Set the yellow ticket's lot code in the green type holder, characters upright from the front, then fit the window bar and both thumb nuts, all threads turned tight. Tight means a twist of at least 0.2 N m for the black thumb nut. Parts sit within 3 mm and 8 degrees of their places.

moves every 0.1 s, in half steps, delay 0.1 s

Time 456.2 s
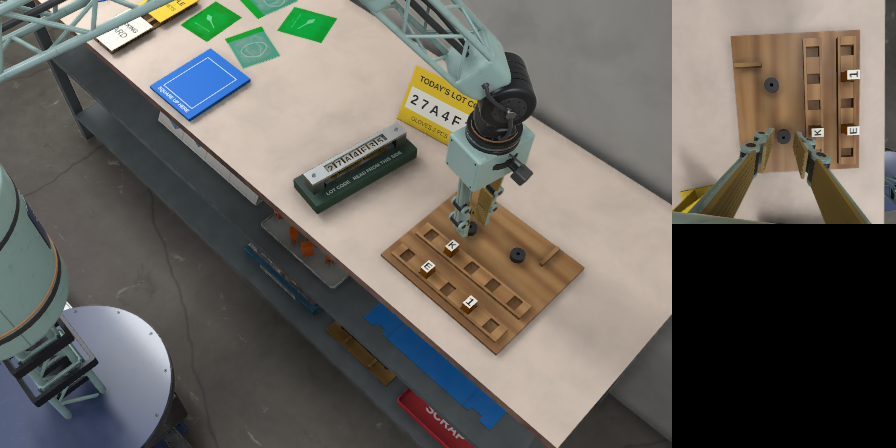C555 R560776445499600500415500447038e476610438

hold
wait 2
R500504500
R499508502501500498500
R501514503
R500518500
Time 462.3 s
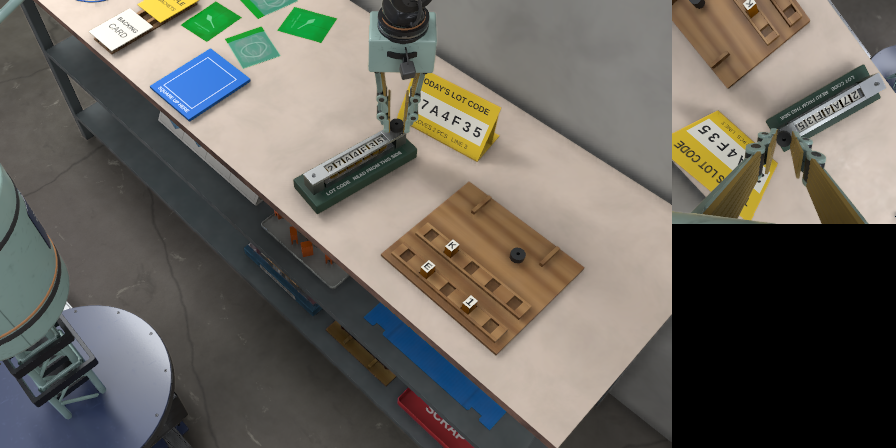C555 R526765499500600500401500513027e456589473

R500502500500580500500
R500502500500578500500
R500502500500578500500
R500502500500578500500
R500502500500580500500
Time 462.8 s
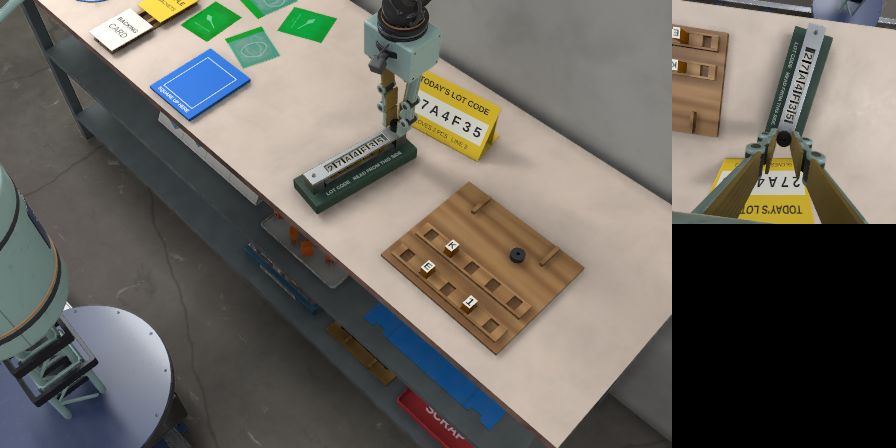C555 R526765499500600500437500577027e456589473

R500502500500580500500
R500504500500578500500
R500502500500578500500
R500502500500578500500
R500502500500578500500
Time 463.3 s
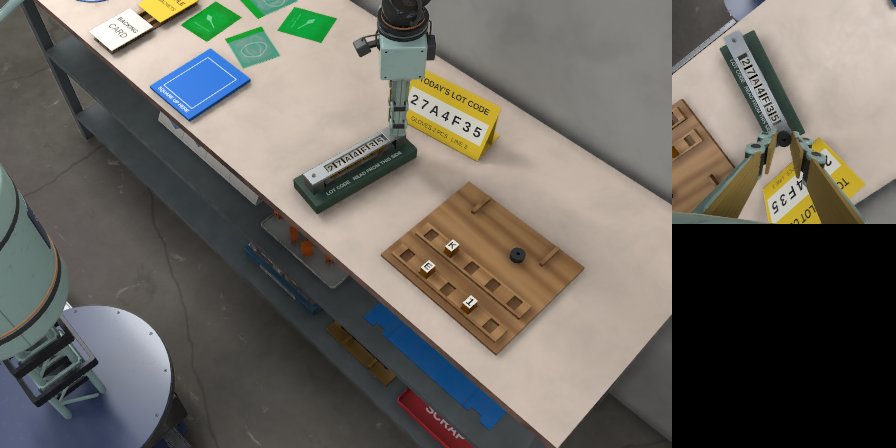C555 R526765499500600500507500600027e456589474

R500504500500578500500
R500502500500580500500
R500502500500580500500
R500502500500578500500
R500504500500578500500
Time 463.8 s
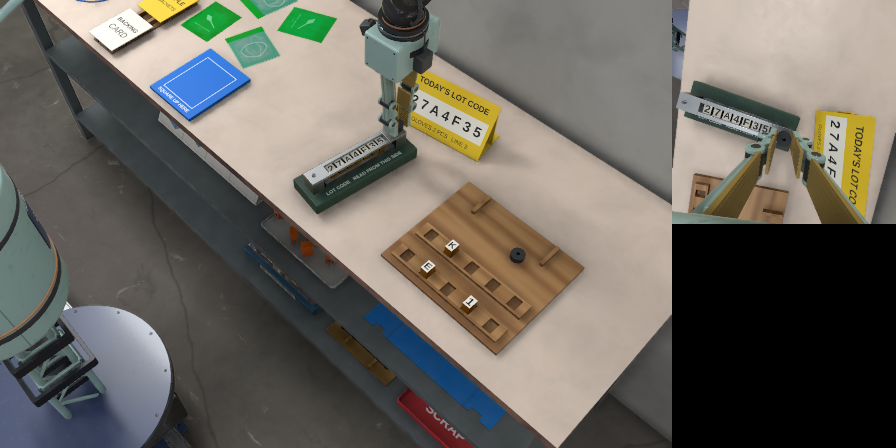C555 R526765499500600500574500567027e456589474

R500502500500578500500
R500502500500578500500
R500502500500578500500
R500504500500578500500
R500502500500580500500
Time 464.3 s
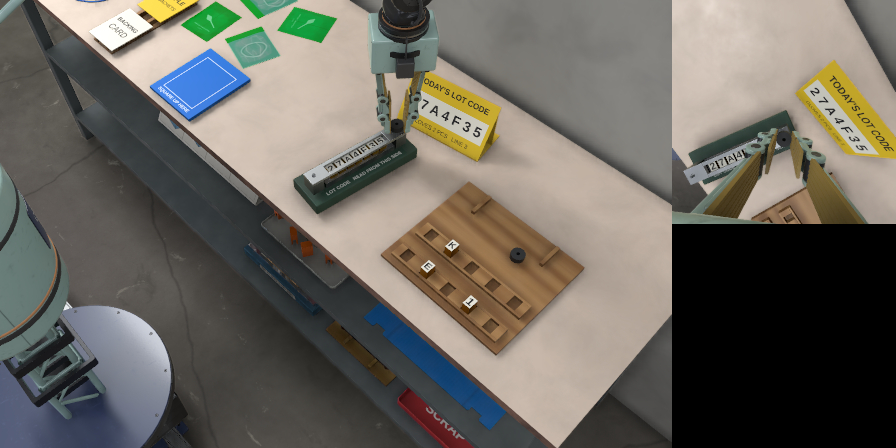C555 R526765499500600500600500498027e456589474

R500502500500578500500
R500502500500578500500
R500502500500576500500
R500502500500562500500
R500502500500544500500
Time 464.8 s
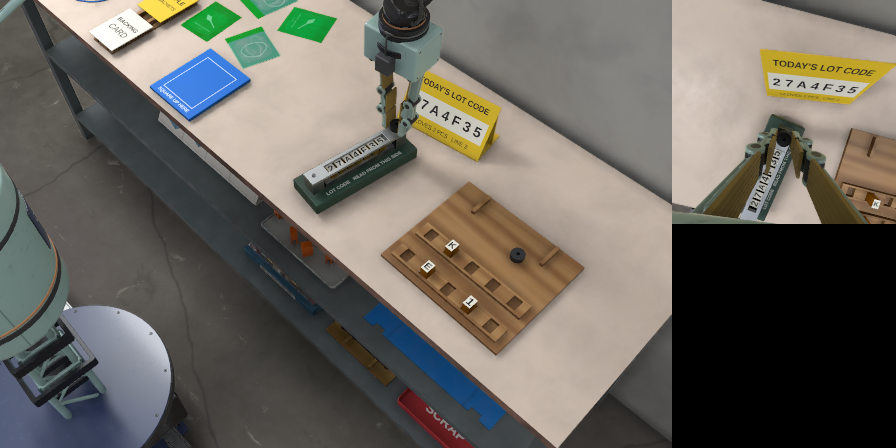C555 R526765499500600500572500430027e456589473

R500502500500524500500
hold
hold
R500502500500498500510
R500502500500498500508
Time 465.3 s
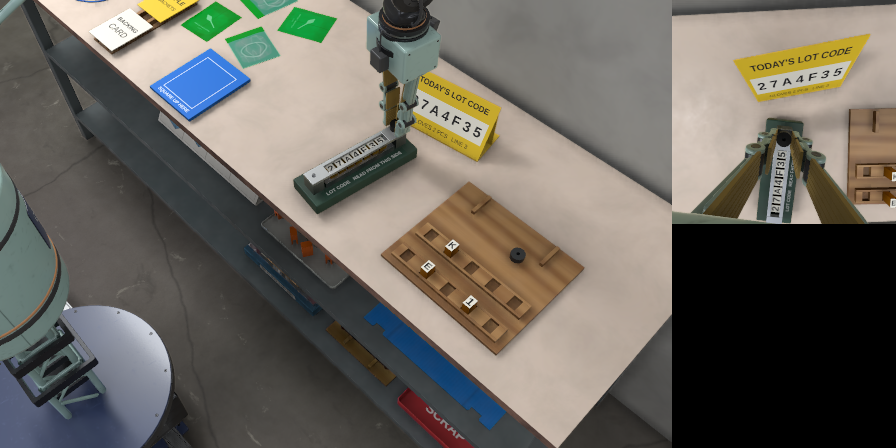C555 R526765499500600500555500417027e456589473

hold
hold
R500500500500498500500
R500500500500484500500
R500500500500464500500
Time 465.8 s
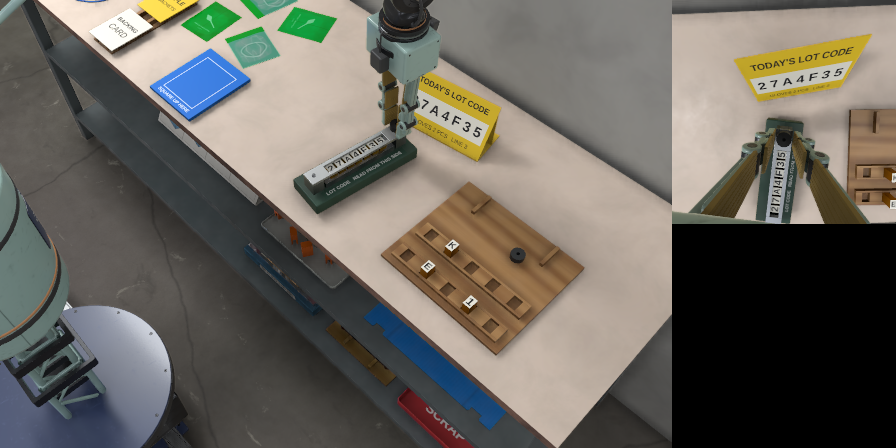C555 R526765499500600500556500417035e456589473

R500500500500444500500
R500500500500428500500
R500500500500422500500
R500500500500422500500
R500500500500422500500
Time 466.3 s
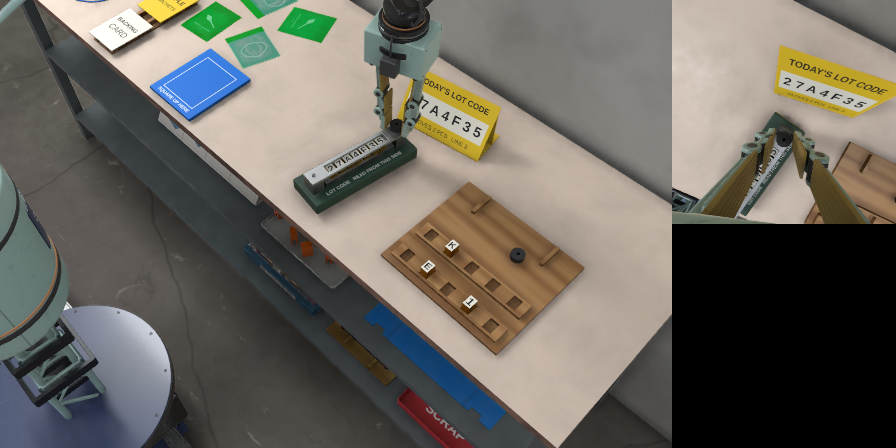C555 R526766499500600500588500452035e456589474

R500500500500422500500
R500500500500422500500
R500500500500420500500
R500500500500422500500
R500500500500422500500
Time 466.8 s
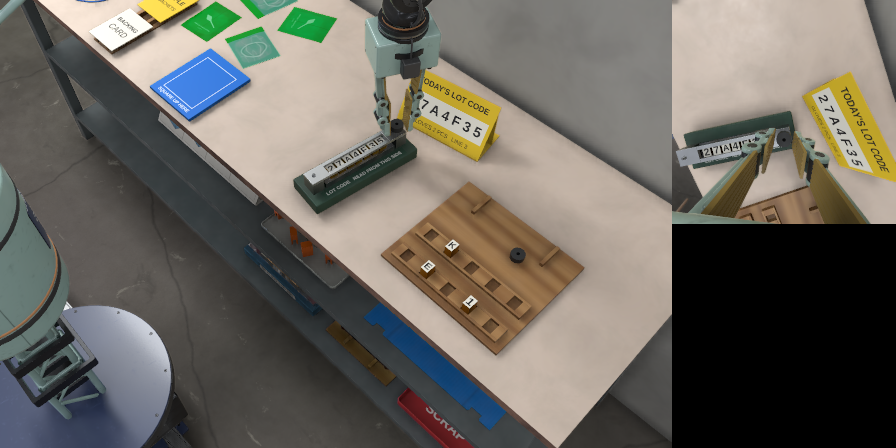C555 R526766499500600500594500533035e456589474

R500500500500422500500
R500500500500422500500
R500498500500422500500
R500500500500422500500
R500500500500420500500
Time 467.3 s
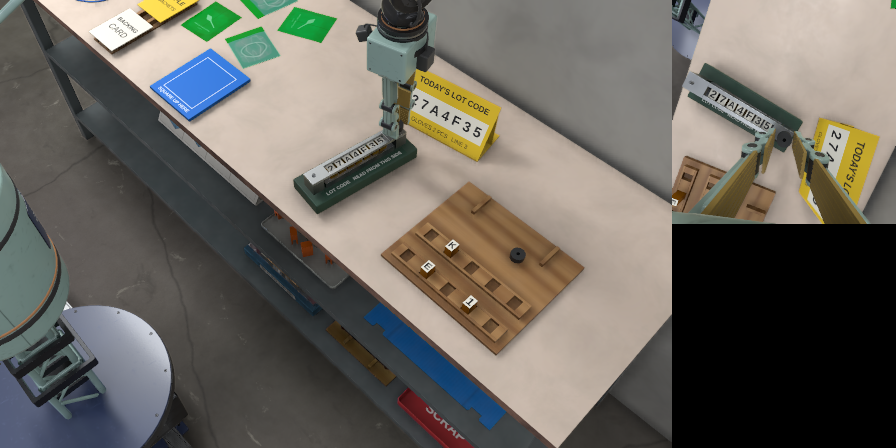C555 R526765499500600500546500589035e456589474

R500500500500420500500
R500500500500422500500
R500500500500422500500
R500500500500422500500
R500500500500422500500
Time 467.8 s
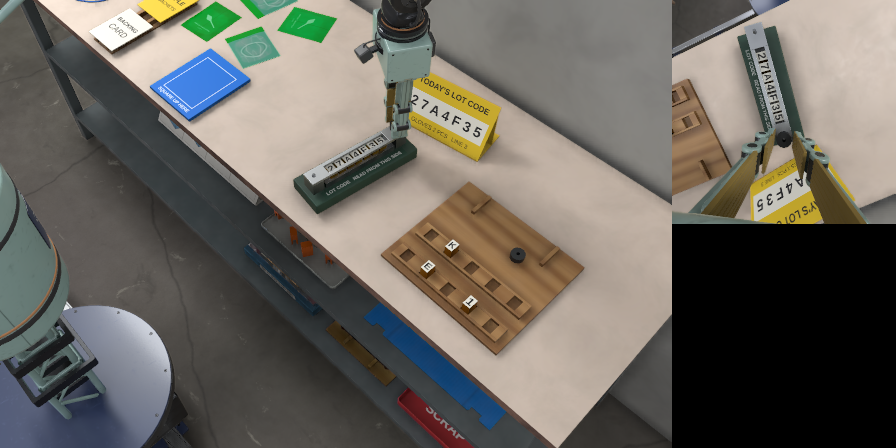C555 R526765499500600500472500596035e456589473

R500498500500422500500
R502500501500422500500
R500500500500422500500
R500500500500422500500
R500500500500422500500
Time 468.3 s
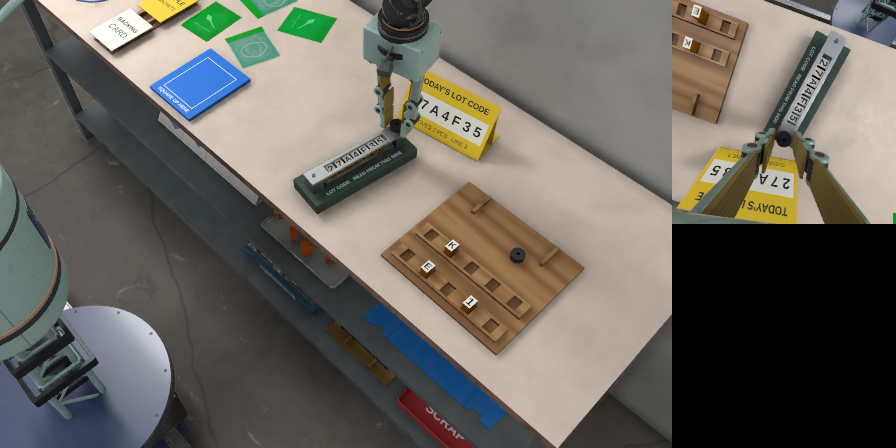C555 R526765499500600500414500551035e456589473

R500500500500422500500
R500500500500422500500
R500500500500422500500
R500500500500422500500
R500500500500420500500
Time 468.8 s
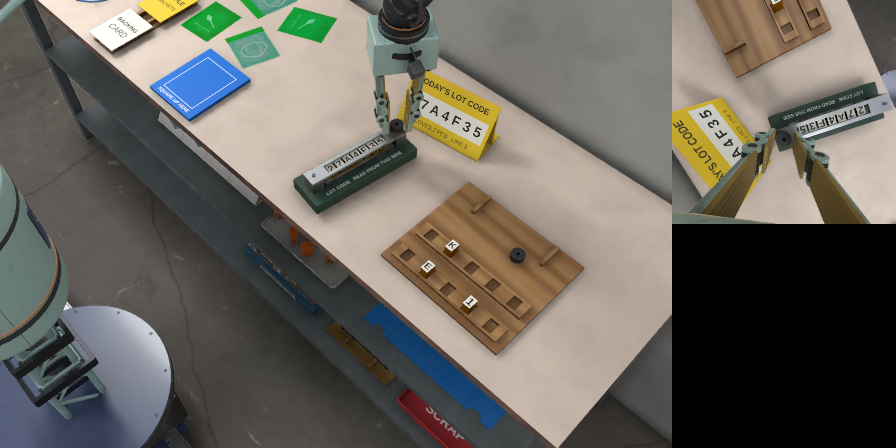C555 R526765499500600500402500478035e456589473

R500500500500420500500
R500500500500422500500
R500500500500422500500
R498500499500422500500
R500500500500422500500
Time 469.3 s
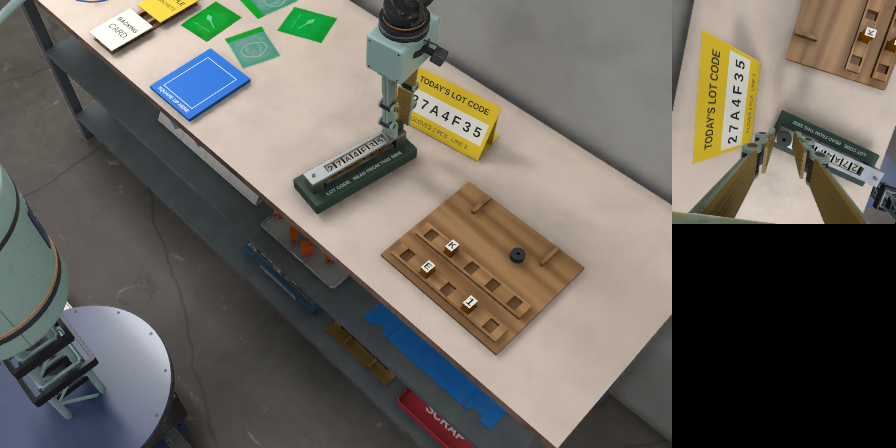C555 R526765499500600500445500417035e456589473

R500500500500424500500
R500500500500438500500
R500500500500456500500
R500500500500478500500
R500500500500494500500
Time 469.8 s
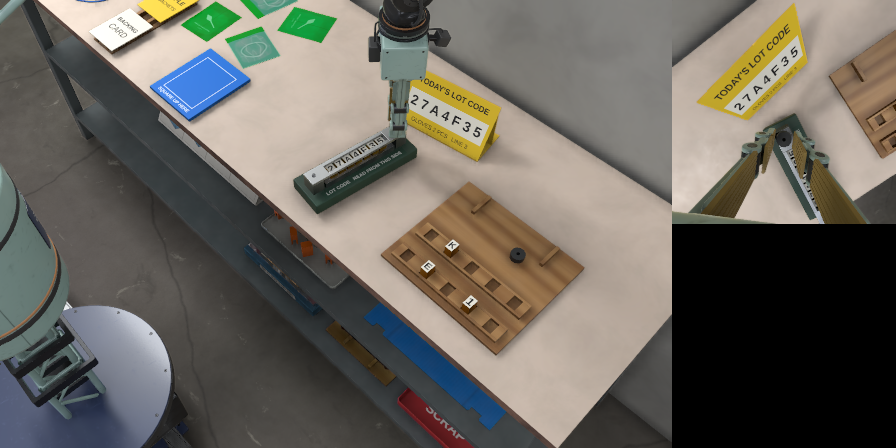C555 R526765499500600500501500400035e456589474

hold
R500500500500500500487
hold
hold
hold
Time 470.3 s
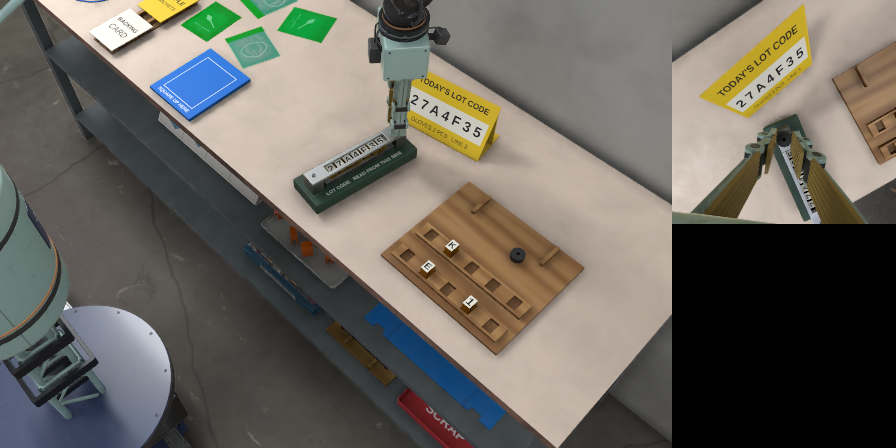C555 R526765499500600500507500400027e456589474

hold
R500500500500500500492
hold
hold
R500500500500518500500
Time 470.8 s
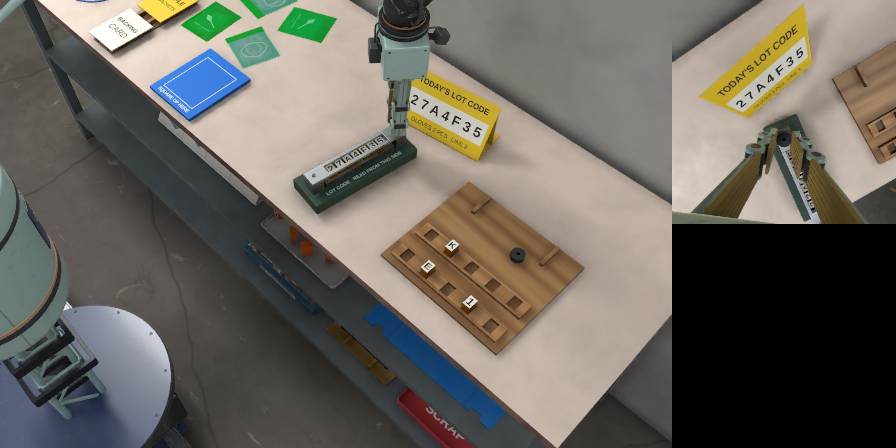C555 R526765499500600500507500400027e456589474

R500500500500538500500
R500500500500556500500
R500500500500570500500
R500500500500578500500
R500500500500580500500
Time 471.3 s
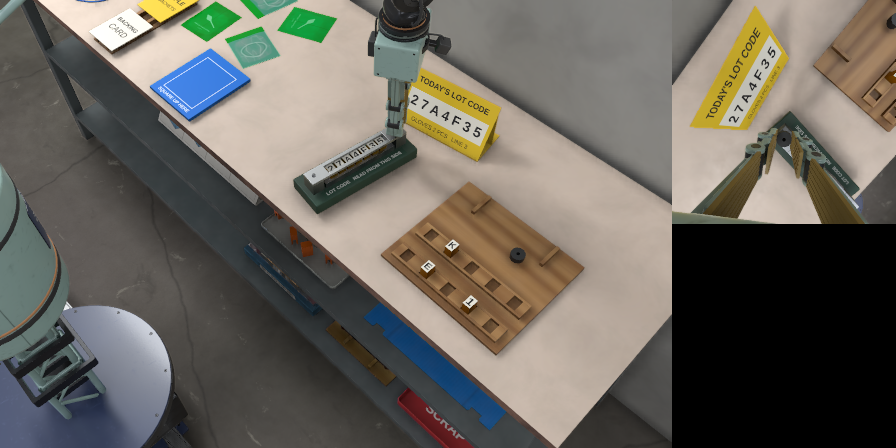C555 R526765499500600500467500406027e456589473

R500500500500578500500
R500500500500578500500
R500500500500578500500
R500500500500578500500
R500500500500578500500
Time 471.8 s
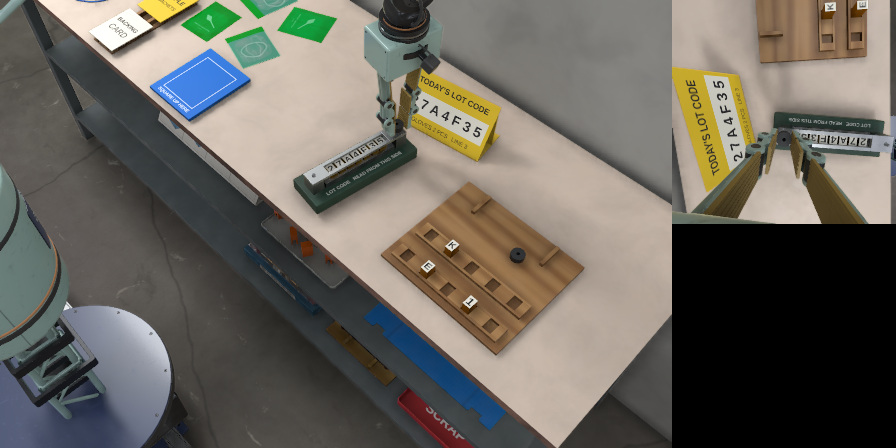C555 R526765499500600500411500454027e456589473

R500500500500578500500
R500500500500580500500
R500500500500580500500
R500500500500578500500
R500500500500578500500
